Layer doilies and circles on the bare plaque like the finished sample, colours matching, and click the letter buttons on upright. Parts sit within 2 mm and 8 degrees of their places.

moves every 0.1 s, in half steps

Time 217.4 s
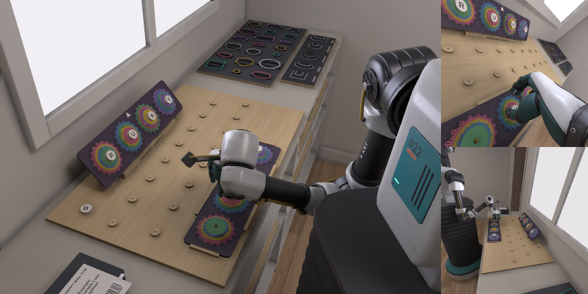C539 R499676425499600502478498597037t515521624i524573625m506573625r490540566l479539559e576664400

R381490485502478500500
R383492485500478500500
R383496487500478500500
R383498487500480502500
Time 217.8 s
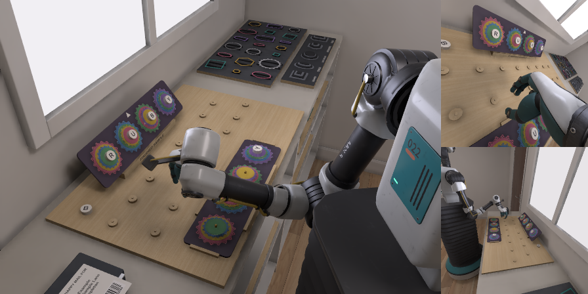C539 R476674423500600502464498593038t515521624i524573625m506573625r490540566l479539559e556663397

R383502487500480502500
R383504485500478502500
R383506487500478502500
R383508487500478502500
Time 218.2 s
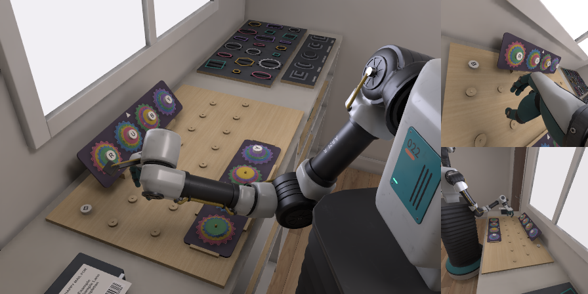C539 R456675421499600502453498588038t515521624i524573625m506573625r490540566l479539559e540657394

R385512488500480502500
R385514488502480502500
R385518486502478502500
R397518487500480502500
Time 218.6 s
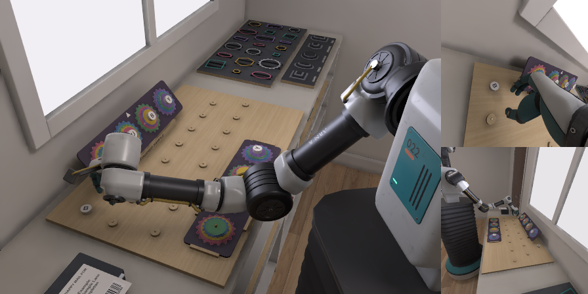C539 R430679419499600502440498580038t515521624i524573625m506573625r490540566l479539559e524648391

R419518490500484502500
R446514494500490502500
R476508497
hold
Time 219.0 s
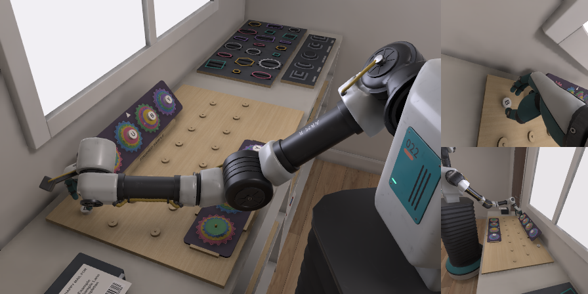C539 R417682418499600502433498575038t515521624i524573625m506573625r490540566l479539559e515640390

hold
hold
hold
R502496498
R506494499
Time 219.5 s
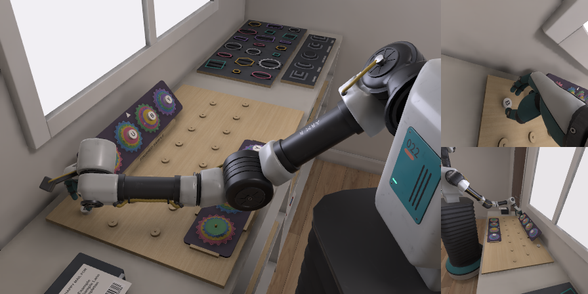C539 R417682418498600502434497575038t515521624i524573625m506573625r490540566l479539559e515640390

hold
hold
hold
R502512500
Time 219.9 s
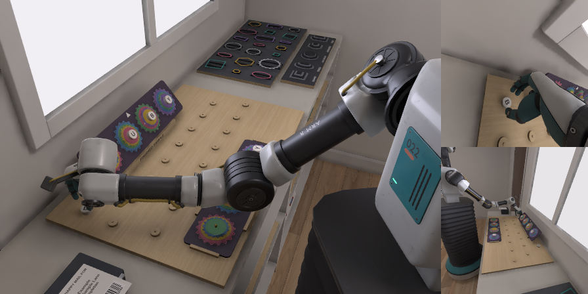C539 R418682418498600502434498575038t515521624i524573625m506573625r490540566l479539559e516640390

R502526500
R502532500
R502526500
R502516498500500502500
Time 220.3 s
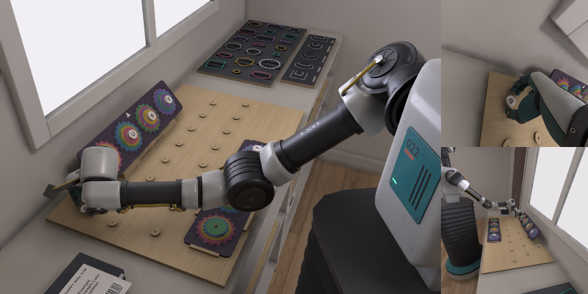C539 R418687418499600502434498575038t515521624i524573625m506573625r490540566l479539559e516640390

R502508498
hold
hold
Rt501505500i500495500m500494500
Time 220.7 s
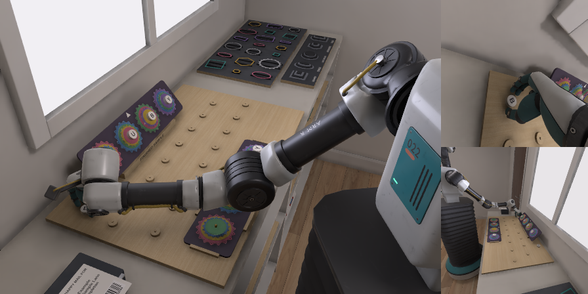C539 R418688418498600502434497575038t514521624i524573625m506573625r490540566l479539559e516640390

Ri500490500m500490500
Rt501505500i500495500m500495500
Rt501506500i500495500m500495500
Rt501506500
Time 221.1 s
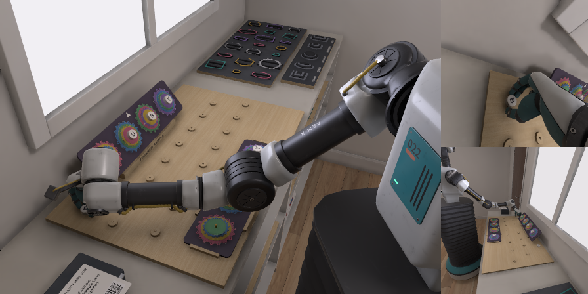C539 R418688418498600501434498575028t514522625i524565625m506565625r490540566l479539559e516640390

Rt501507500
Rt501508499
Rt501509498i500498499m500498499r500500499
R502502500t502514497i499495499m500496498r500500497l500500498
Rt502518495i499493498m500493497l501500497
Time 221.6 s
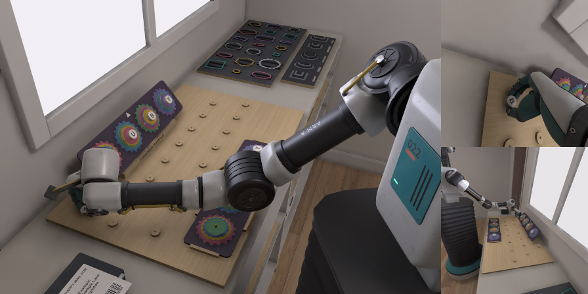C539 R418688418498600501434498575023t514525625i524563625m506562625r490540565l478539559e516640390

Ri499493498m500493498r500500497
R504496501r500500497l501501497
R504490501r500500497
R502478498t501515496i499493498r500500497l500500498
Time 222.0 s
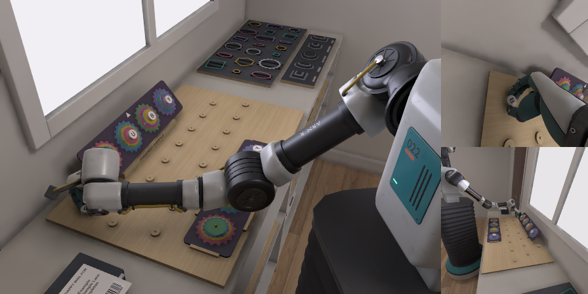C539 R418688418498600501434498575021t515527624i524563625m506562625r490540562l479540555e516641390

R507466497502498500500r500500497l500500498
R527452492500490500500
R553446485500482500500m500493497r500501498l500501498
R577442481500472500500
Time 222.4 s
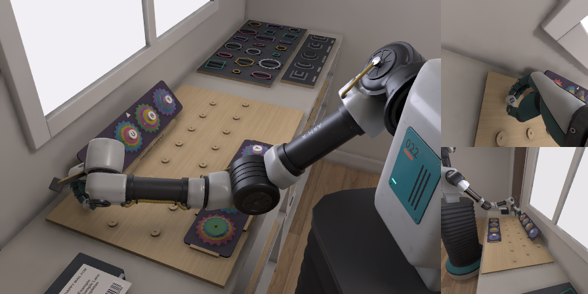C539 R422681417498600502429497571021t514527624i524563625m506562625r491540558l479540553e521645391

R588448476500468500500
R596452475500464500500r499501499l500501499
R605460473500460498500
R611468469500456498500
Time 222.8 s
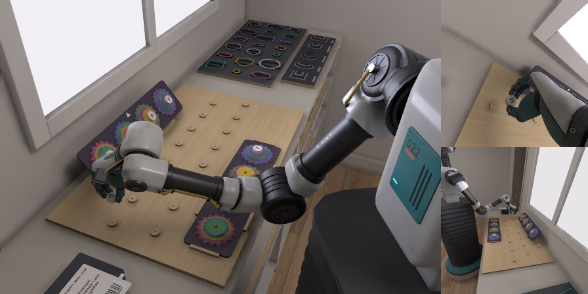C539 R437673414497600502417497556021t514527624i524563625m507562625r490541557l478541552e536655395

R618478468500456498500r500501499
R617484470500456500500
R615490470500456500500
R613496470500456498500
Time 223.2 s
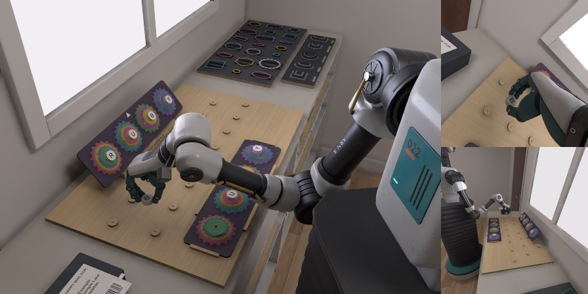C539 R459669408497600501405496530021t514527624i524563625m507562625r490542556l478542551e556662401

R616502468500456498500
R605508471498460498500
R584510476498468498500
R553508483498478498500
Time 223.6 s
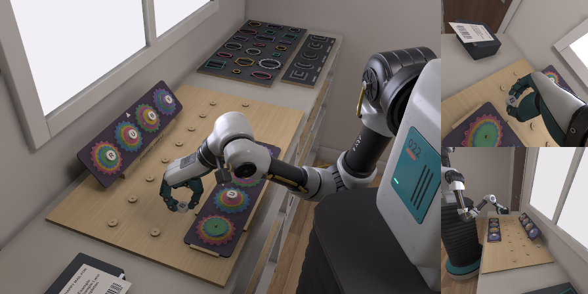C539 R480670403497600501400497503021t514527624i524563625m507562625r490542556l478542551e576662410

R526504490
hold
hold
hold
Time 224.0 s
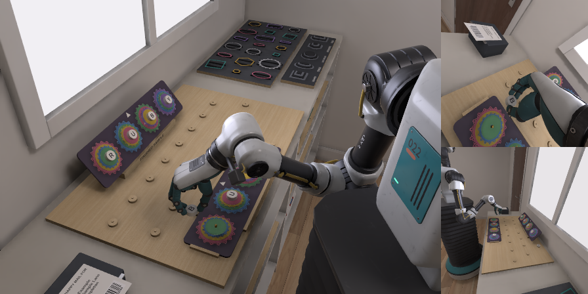C539 R485671401497600500400497496021t514527624i524563625m507562625r490542556l478542551e579661412

R498498498
hold
R496500497
hold
R496500497
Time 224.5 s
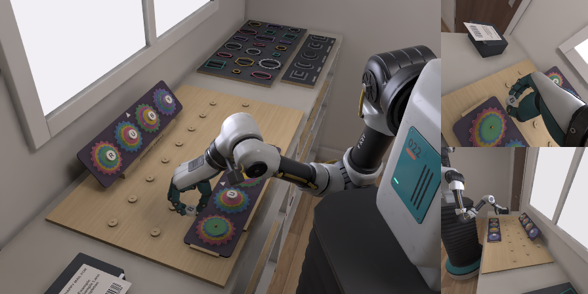C539 R484671401498600500400498496021t514527624i524563625m507562625r490542556l478542551e579661412

hold
Rt502514497i498492498m499492497r500501499
hold
hold
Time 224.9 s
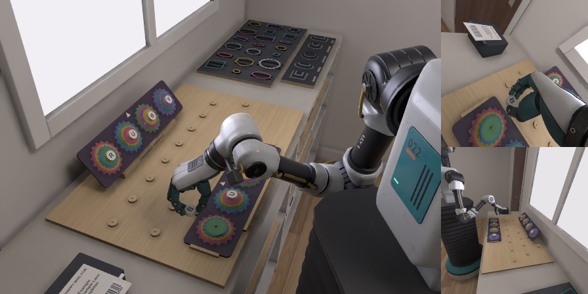C539 R484671401498600500400498496021t515526624i524562625m506561625r490543556l478542551e579661412

B498498501
B495495503
Rt501514497i499493498m500494498 B490491506
Rt501513497i499494498m500495498 B486487508
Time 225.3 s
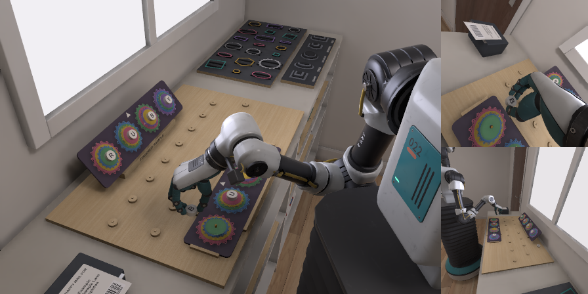C539 R485671402498600500400498496021t515526625i523562625m506561625r490543556l478542551e580661415

B483483510
Rt501511497 B480479511
Rm500495498 B476476513
B474474515
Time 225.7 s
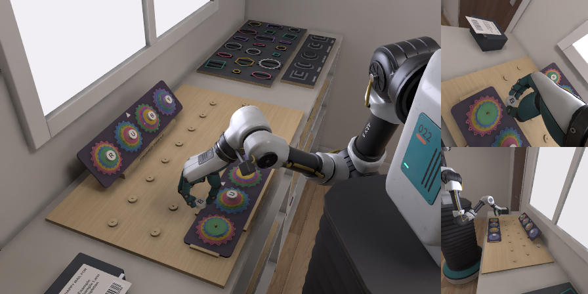C539 R491672409498600500400498492021t515526624i523562625m506561625r490543556l478542551e585661424

Rt501514497m500494497 B472472517
Rt501515497i499493498 B469469518
B467467519
B467467519
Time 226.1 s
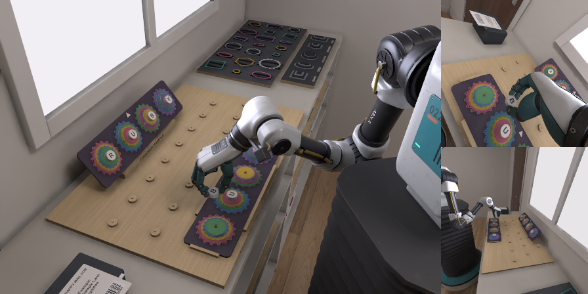C539 R498671418498600500401498487021t515526625i523562625m506561625r490543556l478542551e592661438

B466465520
Rt500514497 B465465520
Rt500513497i499494498m500495498 B465465521
Rt500512497 B466466520
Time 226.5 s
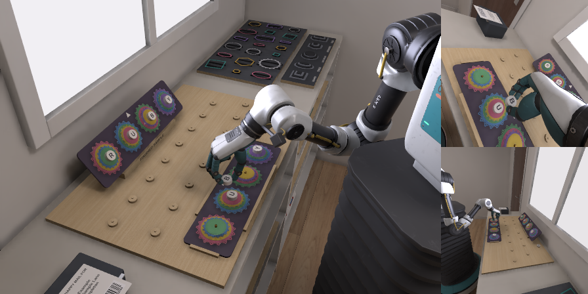C539 R507671429498600500402498481021t514526625i523562625m506562625r490543556l478542551e599661455

Rt501511497i500495498 B467467519
Rt501510498 B469468518
Rt501512497 B471470517
Rt501514497i499494499m500494498 B473473516
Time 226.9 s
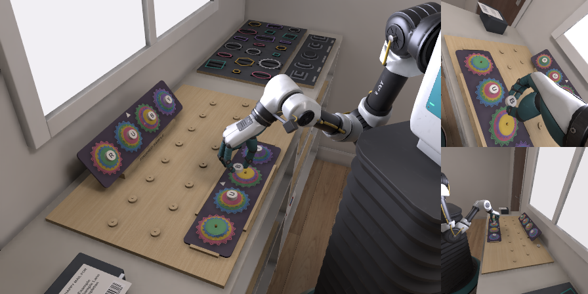C539 R514671440497600499403497476021t514526625i524562625m506562625r490543556l478542551e604661470

Rt502515496i498493498m500493497 B475475515
B478478513
B481482510
B485486508
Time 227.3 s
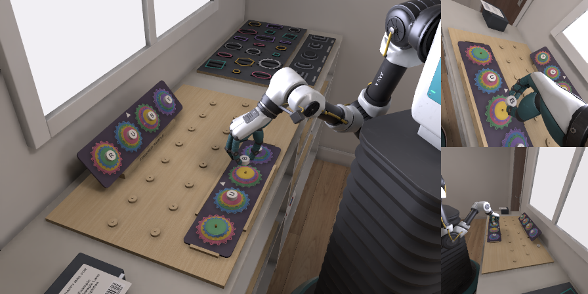C539 R518671447498600499404497472021t514526624i524562625m506562625r490543556l478542551e608662481

B489489506
B493492504
hold
hold
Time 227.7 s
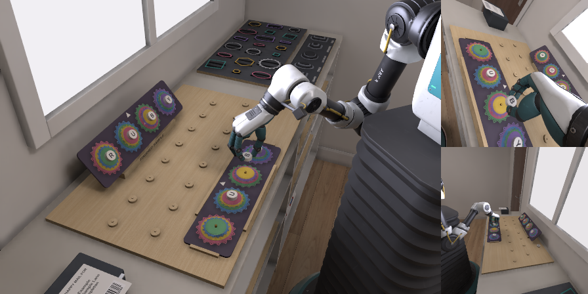C539 R520671451498600499404497471021t514526624i524562625m506561625r490543556l478542551e609662485

hold
hold
hold
hold
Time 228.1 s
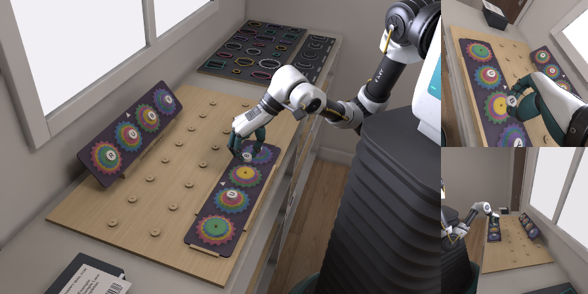C539 R520671451498600499404498471021t514526624i524562625m506561625r490543556l478542551e609661485

hold
hold
hold
hold
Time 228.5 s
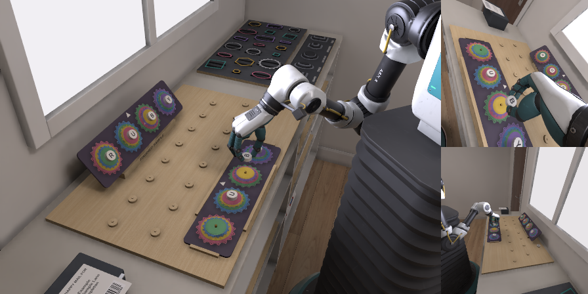C539 R520671451498600499404498471021t514526624i524562625m506561625r490543556l478542551e609661485

hold
hold
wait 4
R501508496
R501518496500502500500
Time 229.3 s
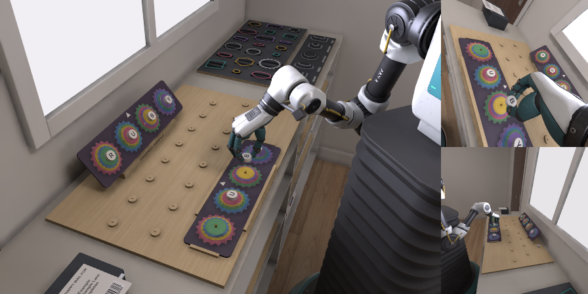C539 R520672451498600499404497471021t514526624i524562625m506561625r490543556l478542551e609661485

R501530496
R501534496500502500500
R500538498
R500536498
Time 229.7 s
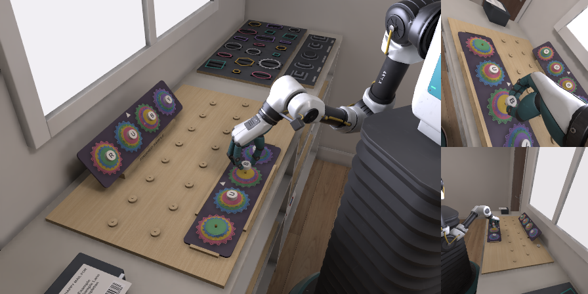C539 R520679451498600499404498472021t514526624i524562625m506561625r490543556l478542551e613662483

R500528498
R500520498
R500514498
R500512498
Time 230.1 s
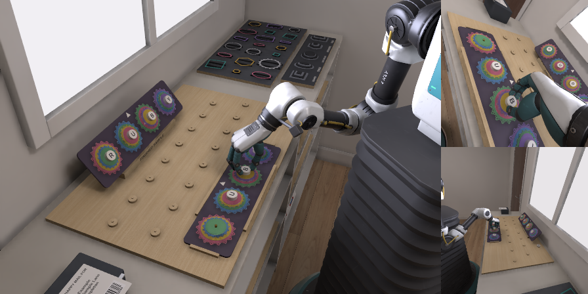C539 R520684451498600499404498472021t514526624i523562625m506561625r490543556l478542551e615662482

R500508498
hold
hold
Rt501508499i500497499m500497499
Rt500499500i500499500m500499500
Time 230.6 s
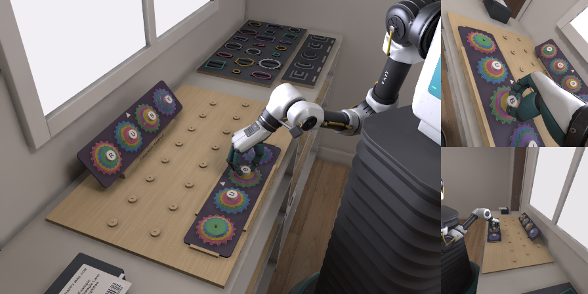C539 R520684451497600499404497472021t514526624i524562625m506561624r490543556l478542551e615662482

Rt500498500i500502500m500502500
Rt500496500i500504500m500504500
Rt500493500i500510500m500511500r500499502l500499501
Rt501493500i500512501m500510501r500497503l500499504
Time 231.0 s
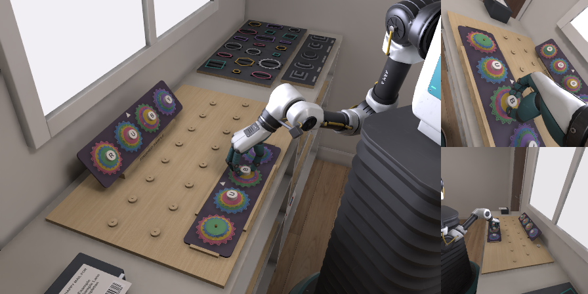C539 R520684451497600499404497472027t514523624i524564625m506564625r490543556l478542551e615662482

Ri500510501r500498506l500499503
Ri500503500r500499504l501499505
R501494496t501501500i500499500l500500503
R501486496t500502500r500500502l500500503
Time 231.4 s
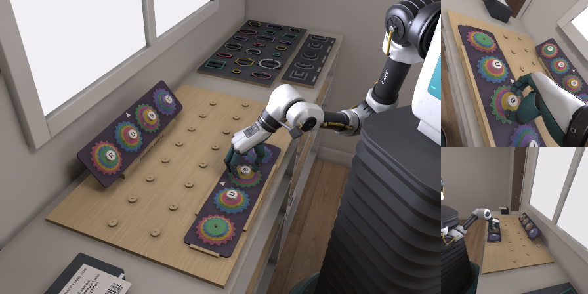C539 R520685451498600499404498472042t515517624i524575625m506573625r490540561l478540556e615662482

R500476498r500500502
R500466498t500502500r500500502
R500466498t500502500r500500502l501500501
R500472498r500500502
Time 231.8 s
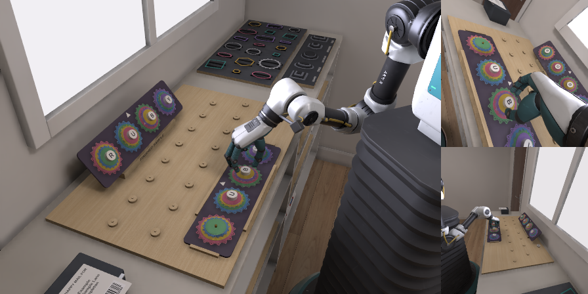C539 R520680451498600499404497472039t515519624i524573625m506573625r490540564l478540558e613662483

R494484511502504498500r500500502l500499501
R485492532505508497500l500499501
R471498561505516495500
R458502583507526495500
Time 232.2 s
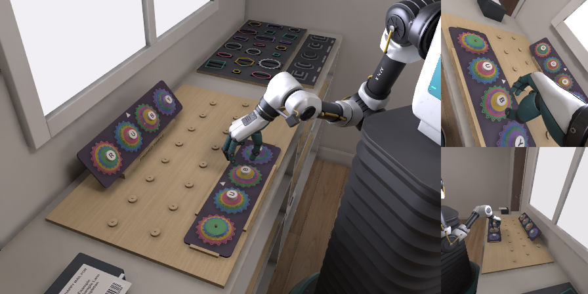C539 R517678456500600501403500477038t515520624i524573625m506573625r490540566l478539560e609659492

R446502595507536495500
R443502599505542495500
R441500599505546495500
R443502599505550497500
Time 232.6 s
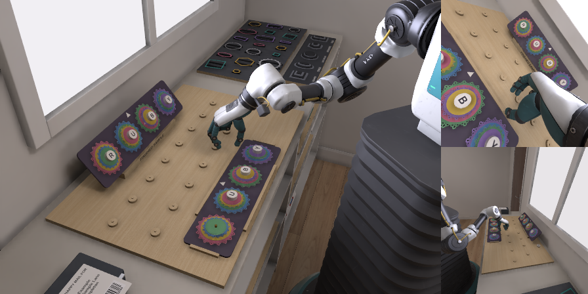C539 R507679476504600504400504503038t515520624i524573625m506573625r490540566l478539560e598647511

R445502599505552497500
R451502602504552499500
R453500604502552498500
R454500607502552500500
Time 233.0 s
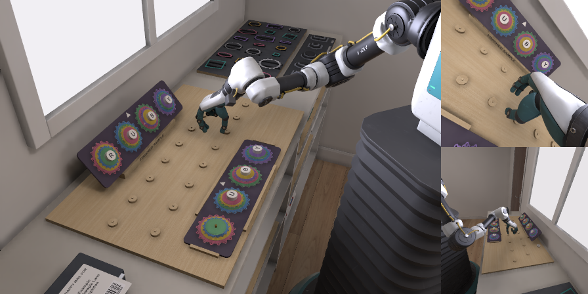C539 R497680496508600503407506537038t515520624i524573626m506573625r490540566l478539560e590639518

R456500607504550501500
R459498605504544503500
R457496605503538505500
R455492605501528506500
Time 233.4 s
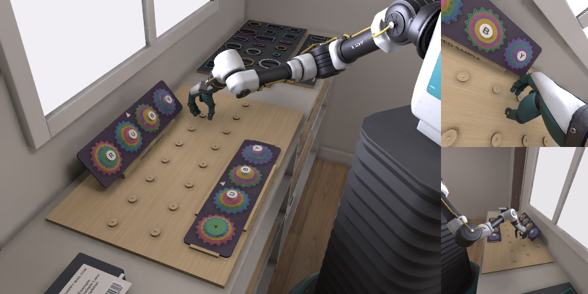C539 R490680514508600502421505561038t515520624i524573626m506573625r490540566l478539560e584634520

R449494600501516506500
R444494597501504506500
R435498590501488508500
R426504582501472510500
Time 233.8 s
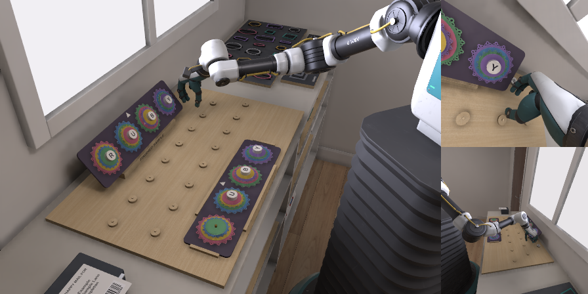C539 R479679534505600502427502568038t515520624i524573626m506573625r490540566l478539560e576631519

R428508568501464510500
R439510548501464508500
R458506526501472506500
R479502509
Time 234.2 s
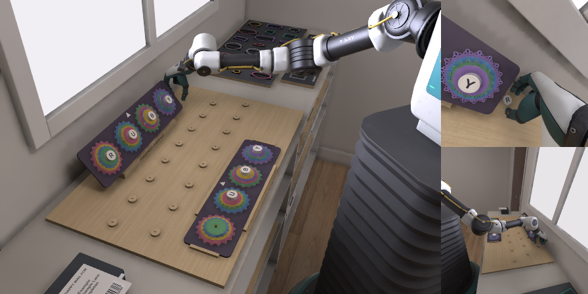C539 R466681547500600501414499551038t515520624i524573626m506573625r490540566l478539560e566629513

hold
R503496496
hold
hold
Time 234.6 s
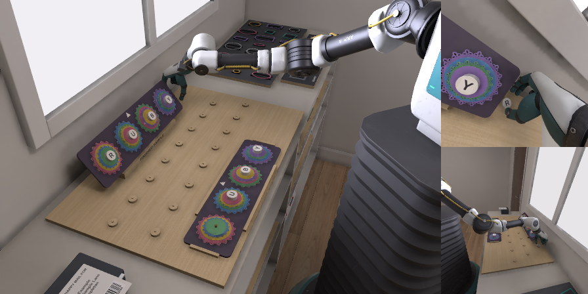C539 R464682547498600502412498548038t515520624i524573626m506573625r490540566l478539560e565629512

hold
R505496497
R505494495
hold
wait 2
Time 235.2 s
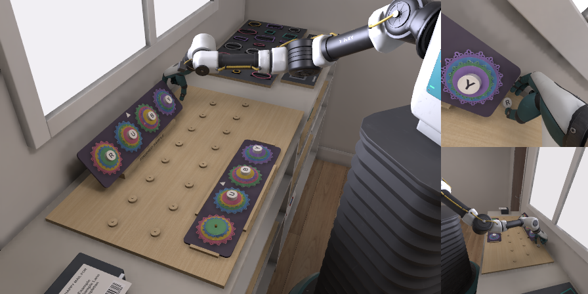C539 R464682547498600502412498548038t515520624i524573626m506573625r490540566l478539560e565629512

R504510501500500502500
R504524503
R504532501
R502526498
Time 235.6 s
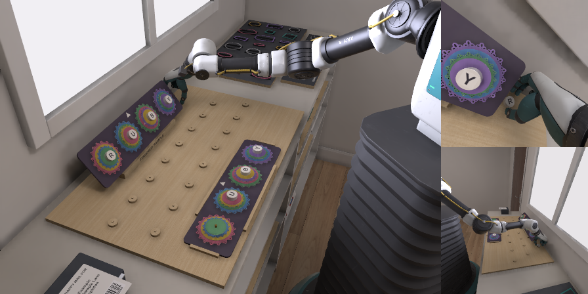C539 R464687548498600501412497548038t515520624i524573626m506573625r490540566l478539560e564630511

R502516498
R502506498
hold
hold
Rt500506500i500495500m500495500
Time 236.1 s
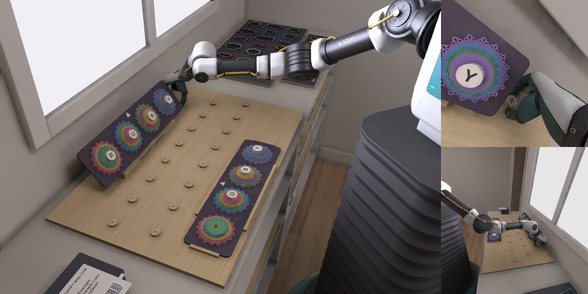C539 R464688548498600501412497548038t515520624i524573626m506573625r490540566l478539560e563631509

Rt500510500
Rt500506500i500494500m500495500
R502500498t500506500i500494500m500495500
R502500498t500503499i500499499m500499499
